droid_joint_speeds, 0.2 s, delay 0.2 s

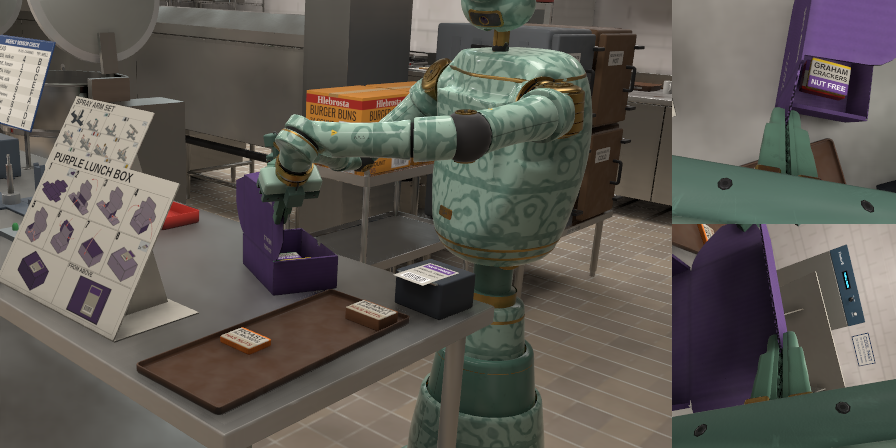R joints 37 33 -42 105 61 -27 -84, 566 -59 1120, 67 74 -12, 16 1 99, 1. L joints 89 30 -88 56 143 -86 -42, 600 159 1080, 1 -55 -83, -100 -4 2, 1. Torso joints 416. Base. Camera 1016 1577 1498, -34 -90 -28, -94 34 4

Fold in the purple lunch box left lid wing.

[0.25, 0.00, -0.08, -0.08, 0.28, -0.39, 0.38, 0.72, 0.00, 0.00, 0.00, 0.00, 0.00, 0.00, 0.00, 1.00, 0.000, 0.000, 0.000, 0.00]
